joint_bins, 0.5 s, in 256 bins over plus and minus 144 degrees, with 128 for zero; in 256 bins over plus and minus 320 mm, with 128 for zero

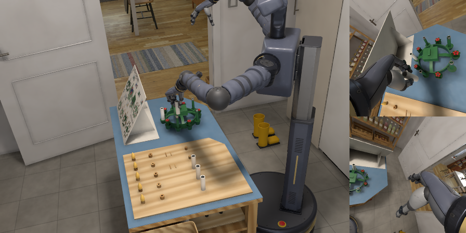R joints 125 45 -82 107 -89 97 -118, 482 -167 480, 0 0 -100, 100 0 0, 96, tips 15 -12 123, 21 106 124, 4 106 125, -13 107 122, -28 104 102. L joints 102 71 -108 121 72 -49 31, 498 249 188, 0 0 -100, -89 45 0, 14, tips 15 -32 124, 24 -60 125, 6 -61 125, -10 -43 56, -22 -42 51. Torso joints 743. Base. Camera -154 1746 1161, 35 -77 -54, -93 -36 -8

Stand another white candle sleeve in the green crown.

128 128 128 128 128 128 128 255 128 128 128 128 128 128 128 128 128 128 128 128 128 128 128 126 122 126 125 124 130 134 0 128 128 128 128 128 128 128 128 128 128 128 128 128 128 128 128 128 128 128
